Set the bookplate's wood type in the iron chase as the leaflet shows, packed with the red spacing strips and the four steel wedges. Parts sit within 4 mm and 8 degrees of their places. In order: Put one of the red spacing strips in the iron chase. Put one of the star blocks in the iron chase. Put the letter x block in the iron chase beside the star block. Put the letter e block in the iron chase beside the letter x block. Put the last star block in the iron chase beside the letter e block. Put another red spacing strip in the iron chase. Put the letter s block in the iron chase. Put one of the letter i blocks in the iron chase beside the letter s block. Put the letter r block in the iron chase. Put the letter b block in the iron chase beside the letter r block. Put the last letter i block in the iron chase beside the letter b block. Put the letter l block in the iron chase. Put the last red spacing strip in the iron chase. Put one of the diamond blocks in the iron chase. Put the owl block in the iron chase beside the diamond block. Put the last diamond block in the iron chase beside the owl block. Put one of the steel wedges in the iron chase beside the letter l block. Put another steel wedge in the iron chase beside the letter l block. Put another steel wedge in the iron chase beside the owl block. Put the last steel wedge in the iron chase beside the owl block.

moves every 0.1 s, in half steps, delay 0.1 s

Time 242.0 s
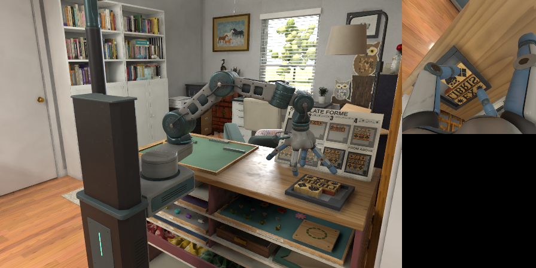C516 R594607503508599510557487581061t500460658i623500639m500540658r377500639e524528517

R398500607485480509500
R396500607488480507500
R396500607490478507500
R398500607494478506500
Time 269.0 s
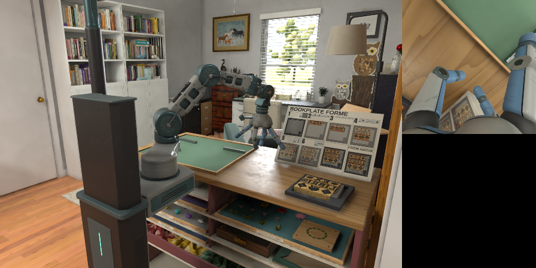C516 R569607579495600503561500579033t500475658i624500639m500527658r376500638e508522553

R419512624500496500500t500508497i498500501m500490496r502500502
R424522618t500503499i500500499m500495498r501500500
R434528603502498500500t500505498i497500503m500491496r502500502e470518544
R448528581502498500500t500496502i502500499m500503502r499500499e476520537
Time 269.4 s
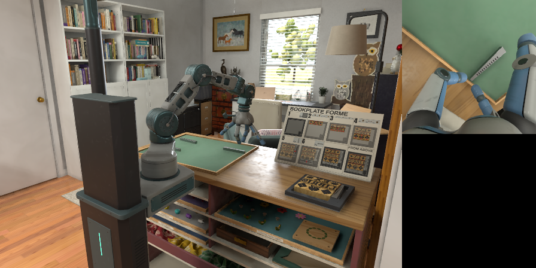C516 R552611605495600503560501580020t500481656i623500639m500520655r377500639e499522564

R463524556
R480518533
R491508516
Rt500499500
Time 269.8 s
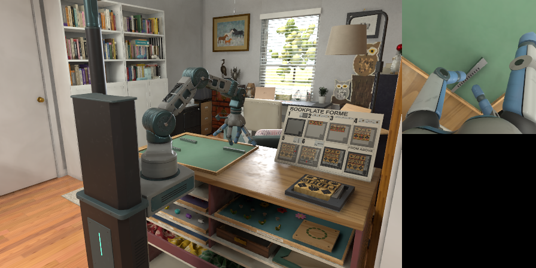C516 R545615616495600503559500581026t500477658i624500638m500522657r376500639e495526571

hold
hold
R502518498
R500536500
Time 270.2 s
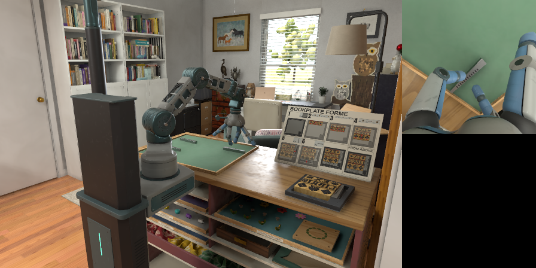C516 R545615616495600504559500581027t500477657i624500638m500523657r376500638e495526571

R500540500
R500532500
R500522498
R500514500t500505500m500496500
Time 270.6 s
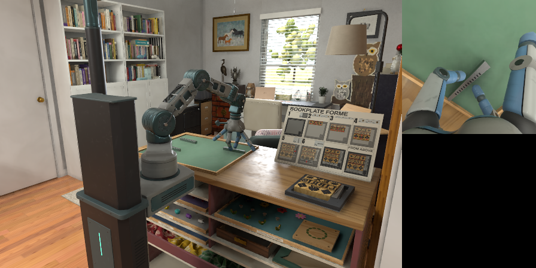C516 R545623616495600503559500581027t500477658i624500638m500523657r376500638e497528572

R500508500
R500502500t500505500m500496500
Rt500505500m500496500
Rt500505500m500496500
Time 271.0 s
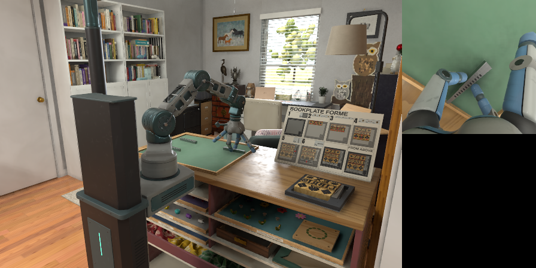C516 R545624616495600504559500581018t500482658i624500638m500519657r376500638e497529573

Rt500505500m500496500
Rt500500499m500495500
Rt500502499m500498499
Rt500505497i498500502m500494496r502500501
Rt500508497i494500506m500492495r506500505
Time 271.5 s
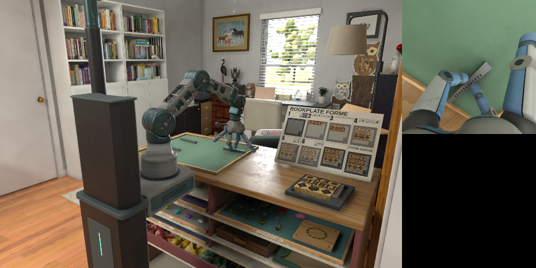C516 R545624616495600504559500581012t500484658i624500638m500516658r376500638e497529572

Ri493500506r507500506
Ri492500506r507500505
Ri493500505r507500505
Ri493500505m500491496r507500505
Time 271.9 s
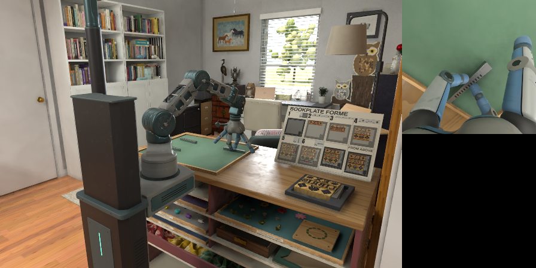C516 R545624616495600504559500581010t500486657i617500644m500516657r383500644e497529573

Rt500505497i493500505r507500505
R500496500i493500505r507500505
R500476500i493500504r507500504
R502452498i494500504r507500504
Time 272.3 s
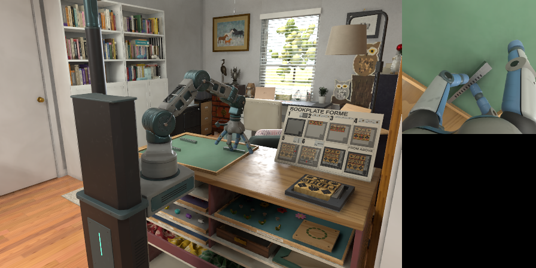C516 R545624616495600504559500581010t500486657i609500650m500516657r391500650e497529572

R509428488502504500500i495500503r507500504
R517420477502508502500i496500502r507500504
R533438454502516502500i499500500
R550468431502524504500i499500500r503500501
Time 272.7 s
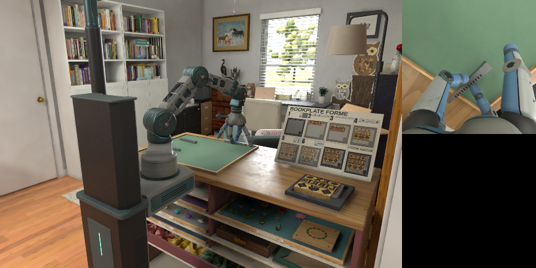C516 R547611614495600505561499579010t500486657i602500654m500516657r400500655e496524569

R567488407502534504500i498500501e538498458
R582496388504540504500i496500502e547504448
R587498378504544504500
R591498375504546502500
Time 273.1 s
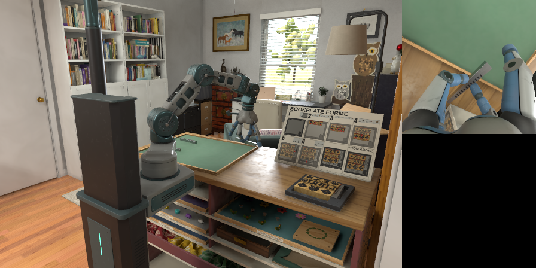C516 R560607596494600508578500563010t500486657i600500655m500516657r403500656e503522560

R591500377502546500500
R591500377502546500500
R591498377502546500500
R591498375500546500500
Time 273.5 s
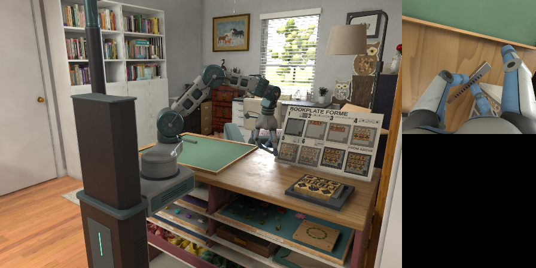C516 R580607570496599511594500533010t500486657i598500656m500516657r403500656e515523547

R589498375500546500500
R589498377500546500500e568526434
R591498377500546498500e568534432
R589500377500544498500
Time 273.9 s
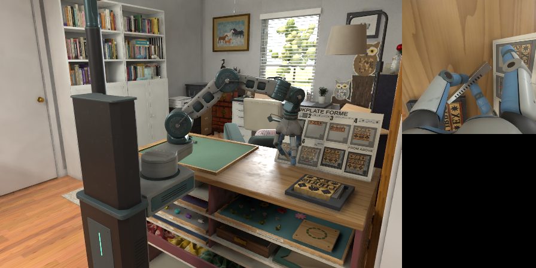C516 R599607543500599512600500500010t500486657i598500656m500516657r403500656e530527534

R589502377500544498500
R591506377500546498500
R591514379500546498500
R584524384500542498500
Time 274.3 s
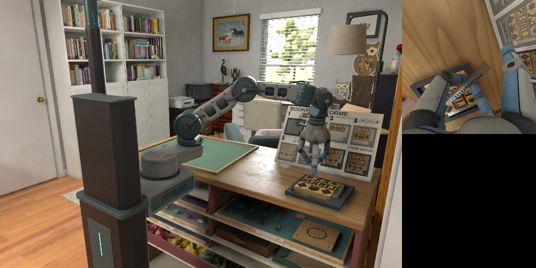C516 R619608517504599511594500467010t500486657i598500656m500516657r403500656e546534517

R571532400500536498500
R558534421500530498500
R541526448500520498500
R526518469500512498500
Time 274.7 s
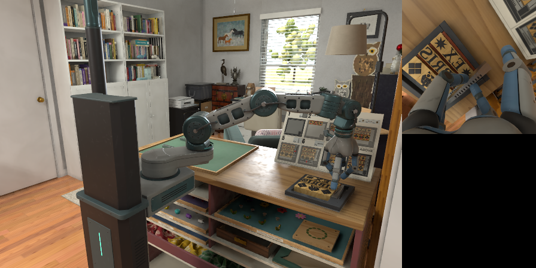C516 R634614495506599509582500442010t500486657i598500656m500516657r403500656e560545499

R513508489
R504502498
R500498502500500498500
R500498500t500505498i499500500m500490495
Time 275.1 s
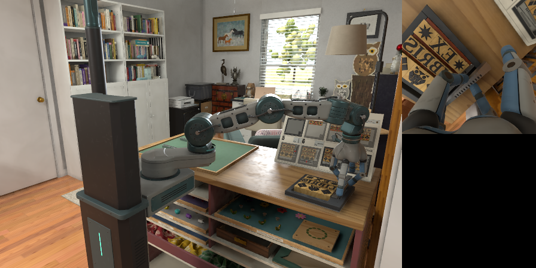C516 R638617491507599509578500438010t500486657i598500656m500516657r403500656e563548494

R500500502
R500508500
R498516500502500500500t500505498i501500499m500491495r499500500
R498516500i502500499r498500499
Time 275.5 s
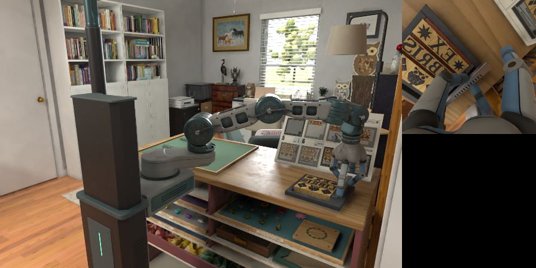C516 R638618491508599509578500438010t500486657i597500656m500515657r403500656e563548495

R496514496i503500499m500492496r498500499
R489508489t500505498r498500499e492504506
R479504481i502500499r498500499
R479504477
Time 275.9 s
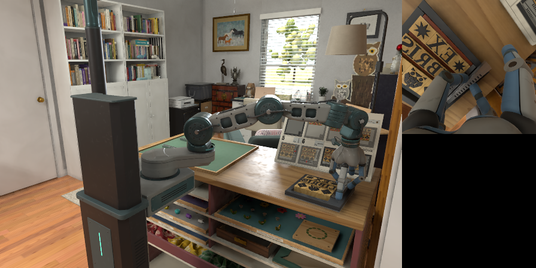C516 R637620491508599510578500438010t500486658i600500655m500515657r402500655e562549495

R483502479
R489502485
R492502492
R498504496498500502500i501500500m500493496r498500499
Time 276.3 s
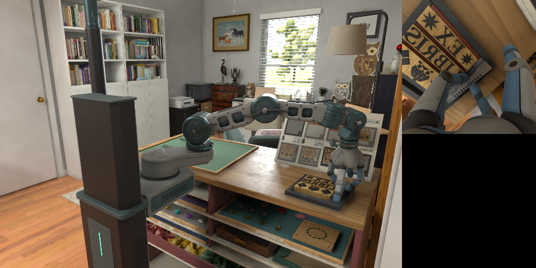C516 R634620487507599509578500438010t500486658i601500654m500515657r400500655e560548495

R500506498496500504500
R500504500496502504500
hold
R500498500500500498500
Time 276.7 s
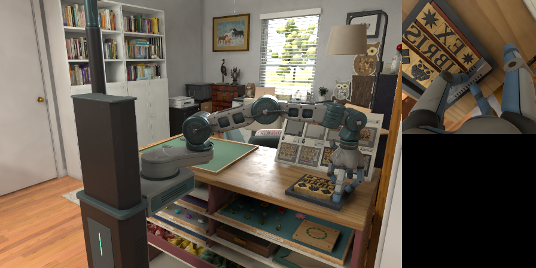C516 R633621486505600506578500437010t500486658i602500654m500515657r399500654e560550497

hold
hold
R500500500t500503498m500494497
Rt500501499m500498499
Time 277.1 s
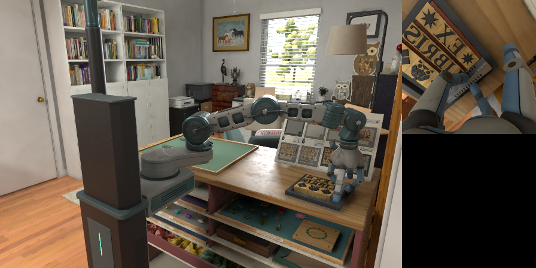C516 R633621486505600506578500437010t500486658i602500654m500515657r398500654e560550497

Rt500499500m500501500
Rt500497500m500503500
Rt500496500m500504500
Rm500503500
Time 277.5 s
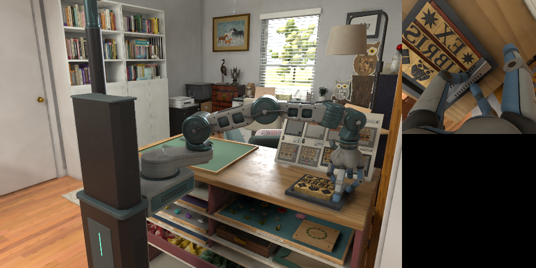C516 R633621486505600506578500437015t500483658i602500654m500517657r398500653e560550497

Rm500500499
Rm500499500
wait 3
Rt500498501
R498502502
hold
hold
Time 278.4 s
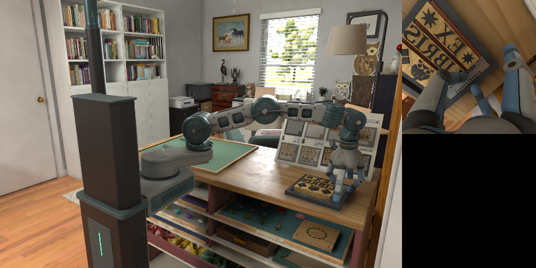C516 R633621486506600506578500437017t500482657i602500654m500518657r398500653e560550497

Rt500497502r501500500
Rt500496502
R500498502
R500482502
R498462502t500496501
R490442507500500502500t500497500i504500498r495500498
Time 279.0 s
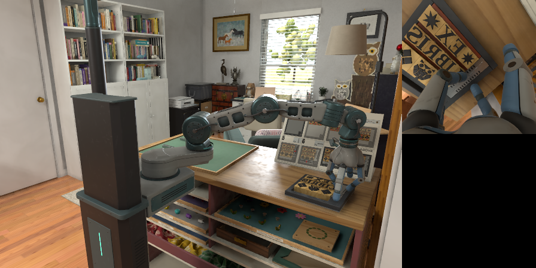C516 R633619487505600506578500438019t500480659i602500654m500518657r399500653e560549497

R479436515t500495499i513500492m500505500r490500494
R460452534498500502500t500485499i514500491m500518501r484500490
R441474553496500504500t500477499i515500489m500529500r484500489
R418490574494500506500t500473500i510500492m500535500r488500491e431468598
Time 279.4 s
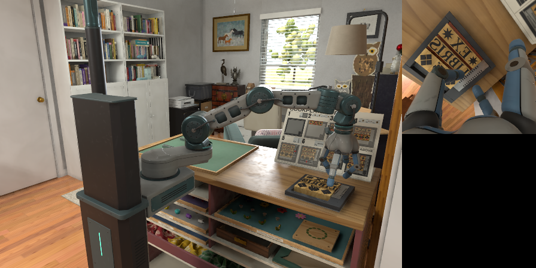C516 R627608491504600506578500438040t500469658i614500647m500528657r387500647e556541501

R400496581t500467501i508500493m500538500r492500494e410466601
R387498588494500506500t500465500m500537500e403458599
R385498592494502506500t500473499e399452589
R387502592494502506500r499500499
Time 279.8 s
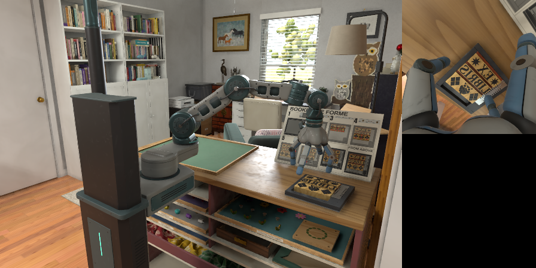C516 R606607509502600502578500438126t500428659i623500639m500573658r377500639e538532520

R387500592
R387500592
R387500592
R387500592
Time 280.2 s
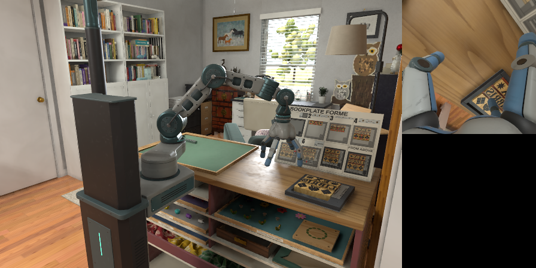C516 R582607528501600500577499437143t500419658i624500638m500581658r376500638e515522535

R387500594
R387500592
R387500592
R389500592
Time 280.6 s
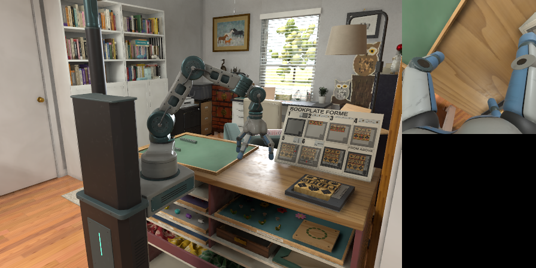C516 R558607548501600500577499437143t500419658i624500638m500581658r376500638e494514543

R389500592500500502500e413484519
R389500592e413492513
R387498590
R387498590
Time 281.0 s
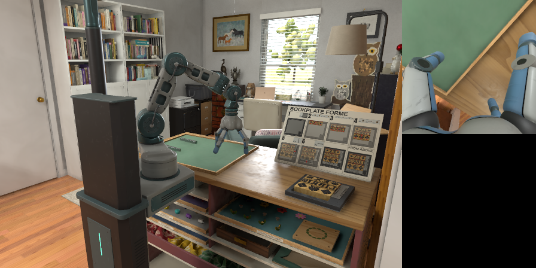C516 R534607567501600500577499437143t500419658i624500638m500581658r376500638e474510547

R389500592
R389502592500500502500
R389500592
R389500592
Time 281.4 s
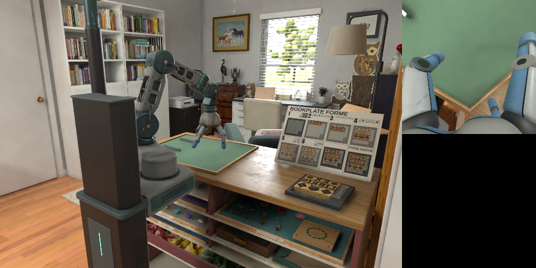C516 R510607586501600499577499436143t500419658i624500638m500581658r376500638e459508549

R389500592
R389502592
R389504590
R391512590502500500500e466520534
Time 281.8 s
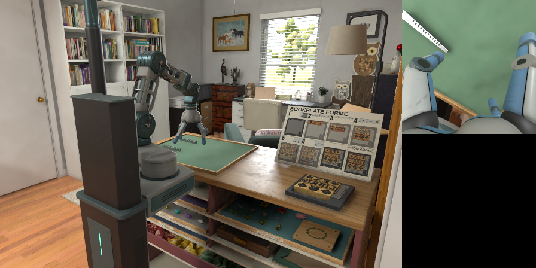C516 R486607606500600499577499436143t500419658i624500638m500581658r376500638e450509553

R397522587
R410528573
R431528560
R454522542
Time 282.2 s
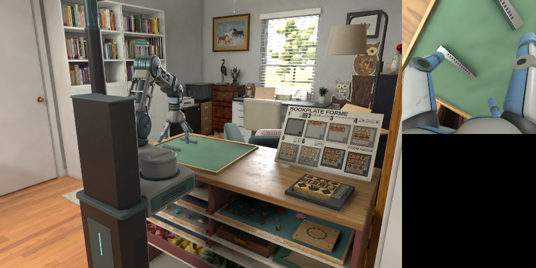C516 R465612622501600499577499436143t500419658i624500638m500581658r376500638e444513561

R471516524
R487510511
hold
hold
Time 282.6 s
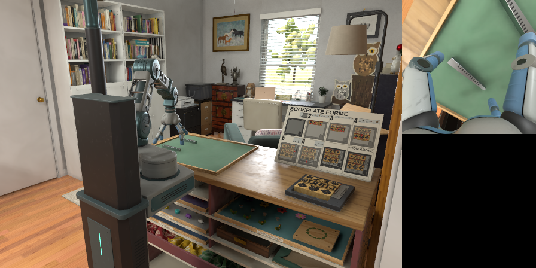C516 R459615627501600500577499436143t500419658i624500638m500581658r376500638e442516566

hold
hold
hold
R502498498
hold
